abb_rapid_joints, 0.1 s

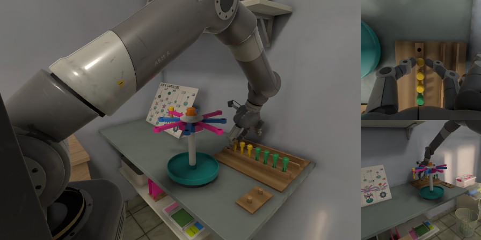R joints 64 51 13 76 1 59 -23, 533 -506 86, 37 15 -92, 51 -86 6, 19, tips 0 -23 175, 30 124 157, 0 20 178, -30 123 159. Torso joints 697. Base. Camera -177 -198 444, 94 -9 -33, -11 -99 -4
MoveAbsJ [64.1,50.7,13.3,76.3,0.9,58.6,-23.3], vmax, fine, tool0;
g_MoveTo 19.4;
Set_thumb [0.0,-23.1,175.5];
Set_index [30.3,124.4,157.2];
Set_middle [0.0,19.6,178.3];
Set_ring [-30.3,122.7,158.9];
Set_torso [696.5];
Set_base [0.0,0.0,0.0];

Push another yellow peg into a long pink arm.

g_MoveTo 3.5;
Set_thumb [0.0,-24.1,175.5];
Set_index [30.3,123.9,157.5];
Set_middle [0.0,18.6,177.3];
Set_ring [-30.3,124.7,157.0];
Set_base [-0.1,0.0,0.0];
